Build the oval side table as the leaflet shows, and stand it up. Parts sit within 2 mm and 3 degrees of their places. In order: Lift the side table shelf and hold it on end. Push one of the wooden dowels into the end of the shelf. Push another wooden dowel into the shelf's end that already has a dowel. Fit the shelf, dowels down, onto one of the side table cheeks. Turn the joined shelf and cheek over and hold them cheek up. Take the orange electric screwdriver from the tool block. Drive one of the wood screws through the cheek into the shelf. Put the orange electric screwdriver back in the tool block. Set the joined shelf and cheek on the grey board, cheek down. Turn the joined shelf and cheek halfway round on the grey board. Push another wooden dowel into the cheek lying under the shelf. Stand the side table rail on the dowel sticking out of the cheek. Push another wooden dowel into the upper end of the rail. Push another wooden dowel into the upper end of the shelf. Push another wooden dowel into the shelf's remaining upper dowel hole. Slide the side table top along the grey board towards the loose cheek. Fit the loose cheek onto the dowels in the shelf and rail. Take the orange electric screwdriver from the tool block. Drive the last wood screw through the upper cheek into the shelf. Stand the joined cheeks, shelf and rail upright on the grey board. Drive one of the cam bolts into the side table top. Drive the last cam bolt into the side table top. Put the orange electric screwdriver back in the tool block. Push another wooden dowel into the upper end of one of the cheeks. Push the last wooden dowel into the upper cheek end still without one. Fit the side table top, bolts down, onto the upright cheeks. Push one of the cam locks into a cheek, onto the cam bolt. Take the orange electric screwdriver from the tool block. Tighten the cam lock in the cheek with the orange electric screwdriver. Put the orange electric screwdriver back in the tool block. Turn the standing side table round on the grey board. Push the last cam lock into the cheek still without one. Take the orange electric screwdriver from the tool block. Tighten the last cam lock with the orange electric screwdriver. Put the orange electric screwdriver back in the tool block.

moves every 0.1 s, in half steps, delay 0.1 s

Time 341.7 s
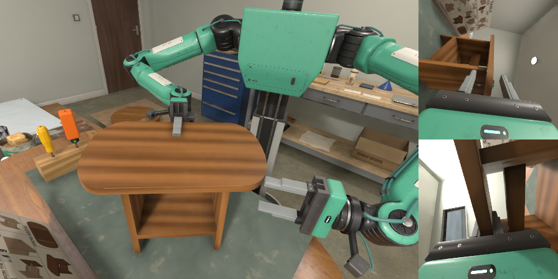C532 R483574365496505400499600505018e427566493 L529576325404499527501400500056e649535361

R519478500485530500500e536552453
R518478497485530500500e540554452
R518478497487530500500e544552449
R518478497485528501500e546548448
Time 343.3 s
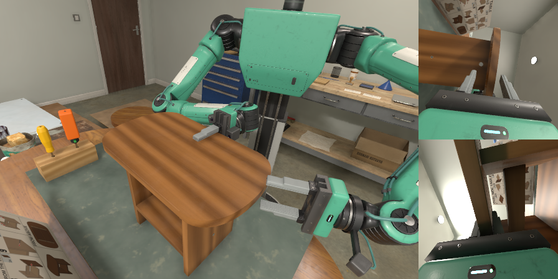C532 R494575363429502430501600502018e461592459 L530576325404499527501400500056e649535362

hold
hold
R499492504500500500500
hold
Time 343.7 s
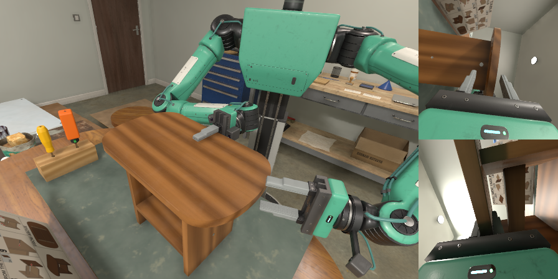C532 R494575363429503430501600503018e461592459 L530576325404499527501400500056e649535361

R499492504
hold
hold
R501488504500500500500
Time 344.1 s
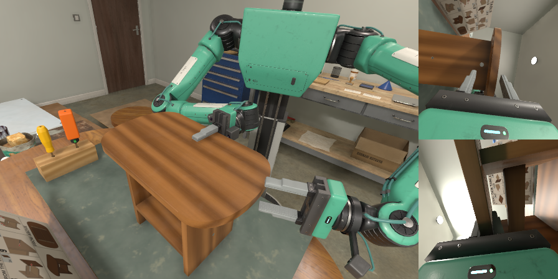C532 R494575363429503430502600503018e461592458 L530576325404499527501400500056e649535361

R501488504
hold
hold
hold
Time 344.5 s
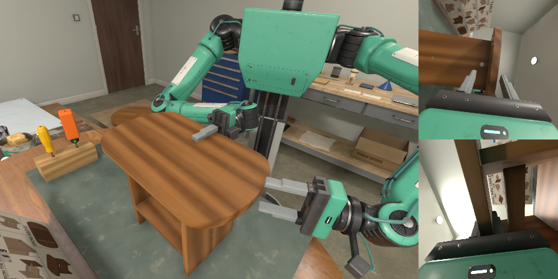C532 R494575363429504430502600503018e461592458 L530576325404499527501400500056e650535361

R503488505
hold
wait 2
R502490507500500500522
R502496507
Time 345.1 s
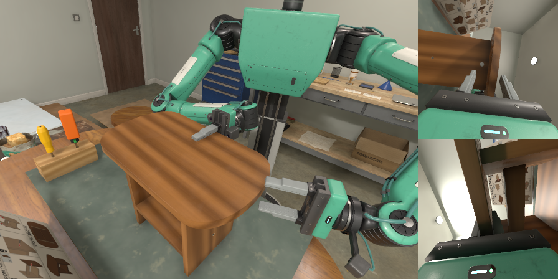C532 R493575363429504430502600504018e461592458 L530576325404499527501400500056e650535361

hold
hold
hold
R508506509495500503500
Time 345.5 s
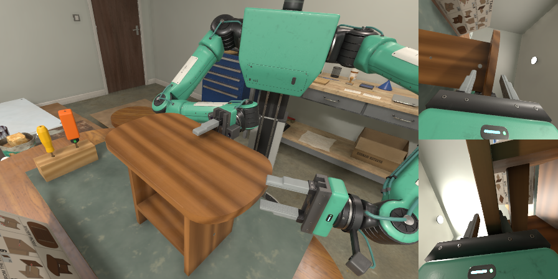C532 R494574363429503430502600503040e461592458 L530576325404499527501400500056e649535361

R522514524492498504500
R539514542
R553506557e543548524
R560494563e569570539
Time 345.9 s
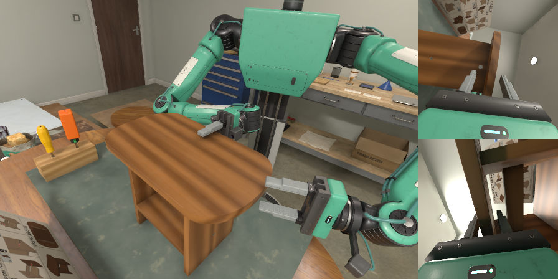C532 R500576369430500429500600500040e466598462 L530576325404499527501400500056e649535361

R558480562499498502500e578572546
R544452546497494503500e564552535
R521418521494488505500e527516502
R491404508494480505500e472482489
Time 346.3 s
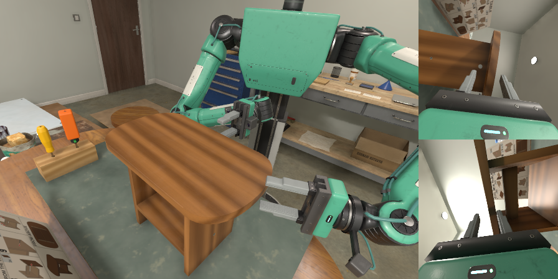C532 R511569380432499426499600499040e478609468 L530576325404499527501400500056e649535361

R467408504494470505500e430464503
R443432509495462503500e392454541
R424458516495458503495e361440588
R414478519496456501500e349418624
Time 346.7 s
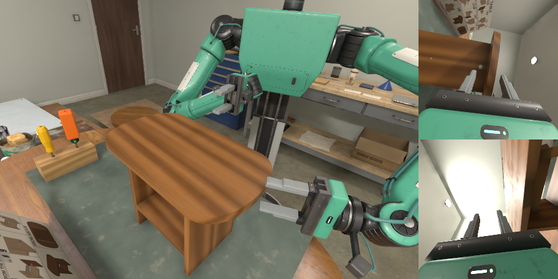C532 R500552381456494410497600495035e456599477 L530576325404499527501400500056e649535361

R412490518497456501496
R412496518499456502500
R412498518498456499496
R410496518498456499500
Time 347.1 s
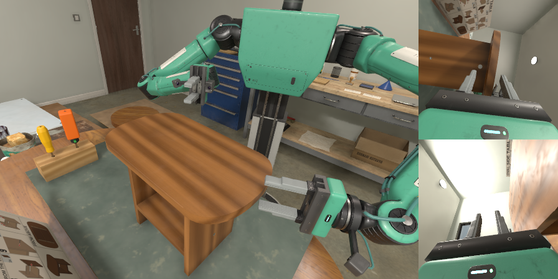C532 R482550384483493402499600493027e430574510 L530576325404499527501400500056e649535361

R412496518499456502500
R414498521499456504500
R417504522502454507500
R418522528507456517500
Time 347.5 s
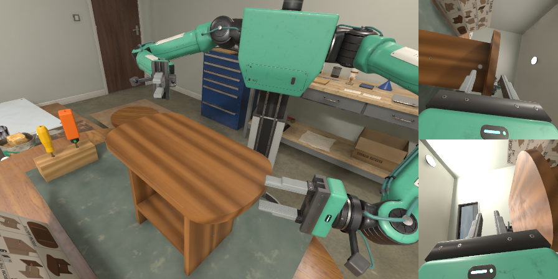C532 R461550388516492402501600492027e426558533 L530576325404499527501400500056e649535361

R421536536509458530500
R436552543512462542500
R454564544513468550500
R470574543515474557500
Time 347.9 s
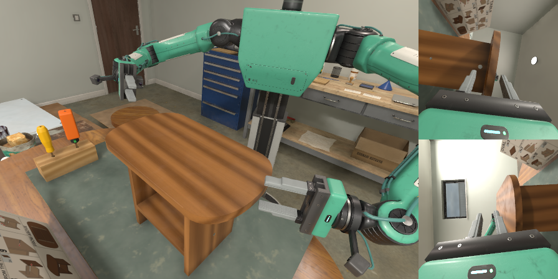C532 R445560395545509411477597498027e427556538 L529576325404499527501400500056e649535361

R478578543516480562500
R480580542515482564500
R480582542516484562500
R478580543514484561500
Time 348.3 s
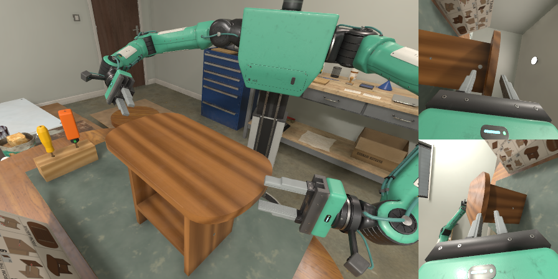C532 R439578404546541421436577502027e424543540 L529576325404499527501400500056e649535361

R475578545514482561500
R477578547517476558500
R477578547521468553500
R477578547523460545500
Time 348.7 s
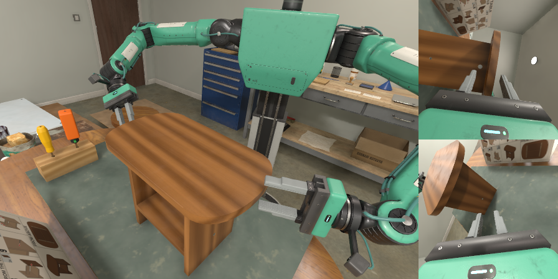C532 R432598415533571437407537493027e423538540 L530576325404499527501400500056e649535361

R478576548525454540500
R478574548526454536500
R478572548526454536500
R478572548526452536500
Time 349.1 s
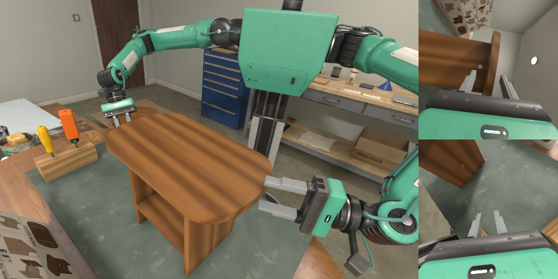C532 R428614424529587461407516468027e424547536 L529576325404499527501400500056e649535361

R475572547526452536500
R475570545526452536500
R476566543525456533500
R478554535522462530500
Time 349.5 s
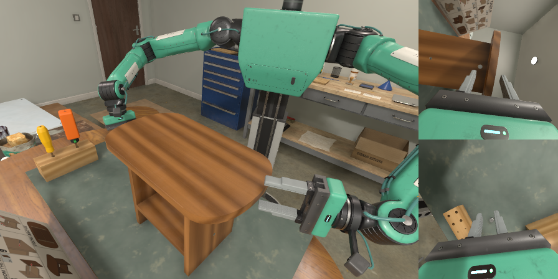C532 R422630433513598488422503438027e424555531 L529576325404499527501400500056e649535361

R483540528516472522500
R492522518510484514500
R498506508
hold
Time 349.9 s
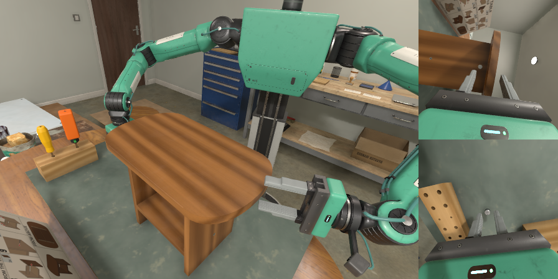C532 R418638439500600500434500425027e425558529 L529576325404499527501400500056e649535361

R504498501500500500500
L504498501500500500495
R504504501 L491498503500502500500
R504516501 L468496507499504502494
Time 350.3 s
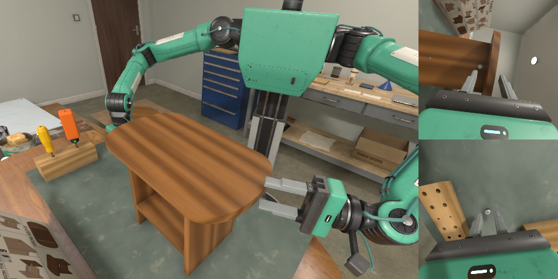C532 R419639439500600500434500425027e425558529 L528576326404499528501400500045e648535361

R504524501 L449496509499508502500
R502524501 L439498508500510500495
R501514503 L441496508500508500500
R503504503500500500482 L451496509500506500500
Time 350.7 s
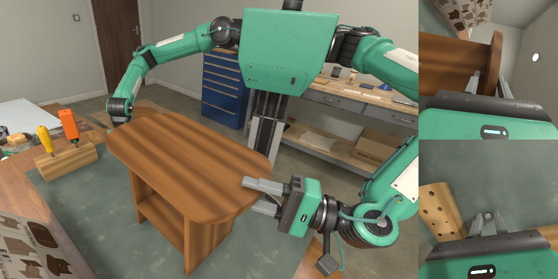C532 R419644438500600500434500425027e426561528 L516576327406499533501400500040e635537360

L472496508500504500500
L492498504
hold
L504498501500500500460
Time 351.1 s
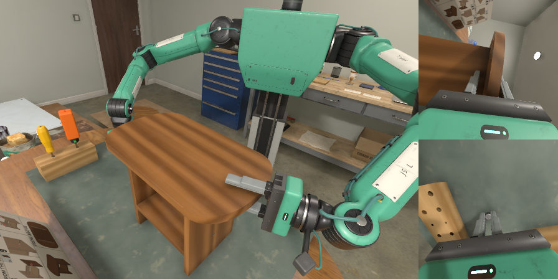C532 R419644439500600500434500424013e426561528 L512576327406499535501400500040e631538360

R502484501
R502464501
R506452494496516492500
R515450480493538481500
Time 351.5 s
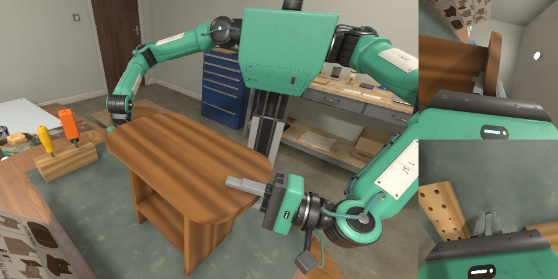C532 R420638438502600499431500428013e425558529 L512574327406499535501400500018e631537360

R519454473491552474500
R520462469490558472500
R520466469491560470500
R520466469491558470500
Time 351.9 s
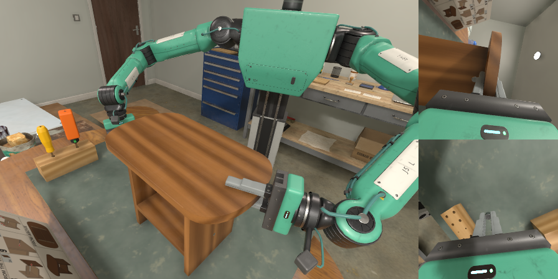C532 R424628431522596485407517468013e425557530 L512574327406499535501400500018e631537360

R520466469493558468500
R520464469496558465500
R522464469500556462500
R522466469503552459500
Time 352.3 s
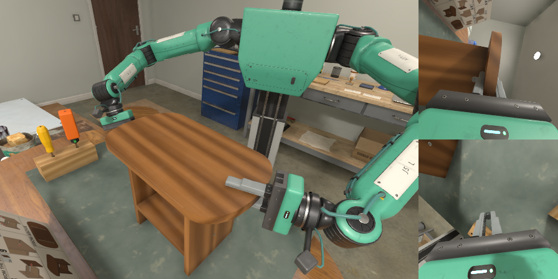C532 R428621424538587470410542508013e425557531 L512574327406499535501400500018e631537360

R520464469505550458500
R520462469505550458500
R520462469508550456500
R520464469510546455500
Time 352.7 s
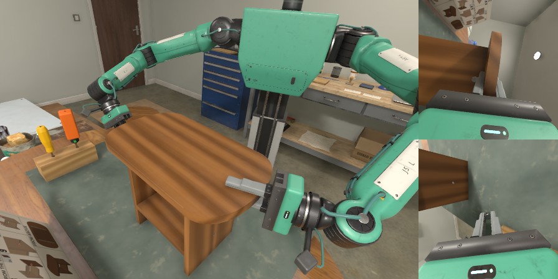C532 R432614418550576458434565538013e426559531 L512574327406499535501400500018e631537360

R520464469513542452500
R520462471515540448500
R519462473517538447500
R519462473517534447500
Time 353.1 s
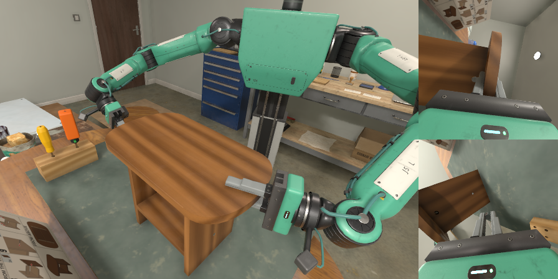C532 R436605410563557447484576562013e427563529 L512574327406499535501400500018e631537360

R518460470518532445500e509530484
R518460470520530445500
R520462471522528444500
R517460472523524442500
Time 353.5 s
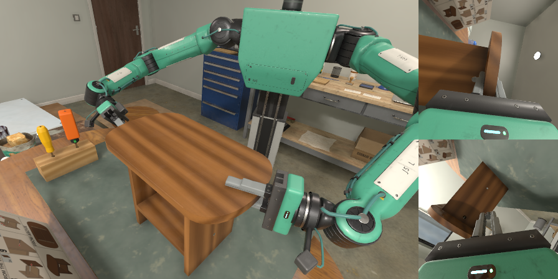C532 R439598404570539440525566571013e428567526 L512574327406499535501400500018e631537360

R517460472523518440500
R517460472524514438500
R519460473526512439500
R520460471525512441500
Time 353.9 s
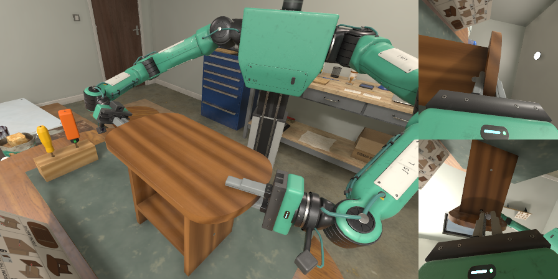C532 R443589398575516436557532576013e430572522 L512574327406499535501400500018e631537360

R529466461521510446500
R544472449516508455500
R556480442512506470500
R559490445
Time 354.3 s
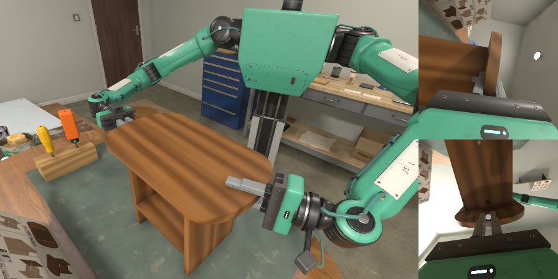C532 R451584387574499433567500574013e432577515 L512574327406499535501400500018e631537360

R553496454
R543498465500500500500
R528498477
R511498491
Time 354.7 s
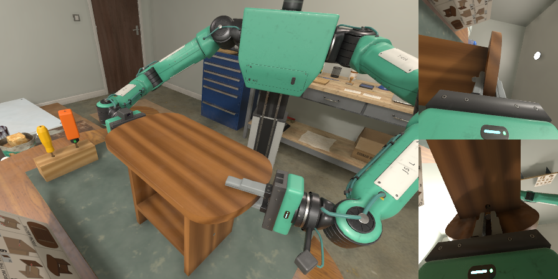C532 R460583379574499432568499574013e434580509 L512574327406499535501400500018e631537360

hold
hold
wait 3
R500500500
hold
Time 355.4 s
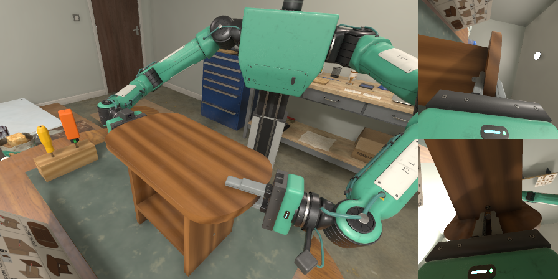C532 R460583379574499432568499574013e434580509 L512574327406499535501400500018e631537360

hold
R502500501
R507508498501500503500
R512516495
R514510494501502503500
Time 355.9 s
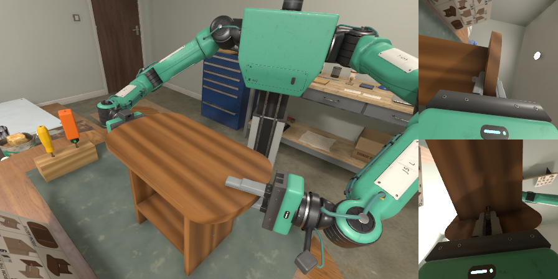C532 R461585378574500432568499574013e434581508 L512574327406499535501400500018e631537360

R515504492e507510490
R514500490
R512498489
R511494491
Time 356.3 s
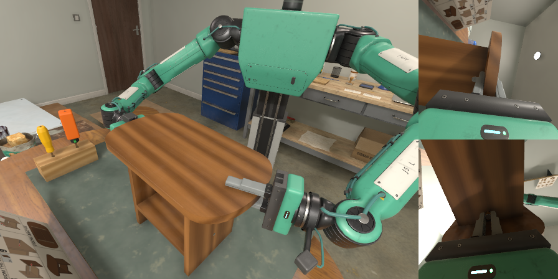C532 R464586376573501432568499573013e435582507 L512574327406499535501400500018e631537360

R511494491
R514496490
R514498490
R511498493
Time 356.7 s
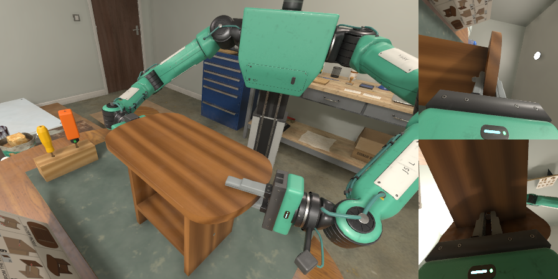C532 R466585374573501432568499573013e435583505 L512574327406499535501400500018e631537360

hold
hold
R505500497500500500510
R505500497500500500505
